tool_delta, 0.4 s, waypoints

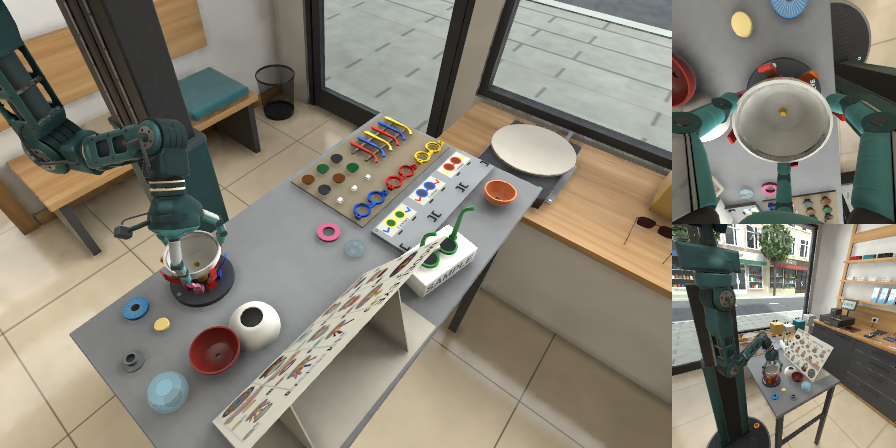R -292 653 493, 0 100 0, -7 0 100, 108, tips 0 -64 152, 52 30 152, -54 31 152. Base. Camera 759, 1 75 66, 100 -1 0

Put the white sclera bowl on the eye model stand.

R500500496500500500512t500493500i506504500m494504500 B500500500
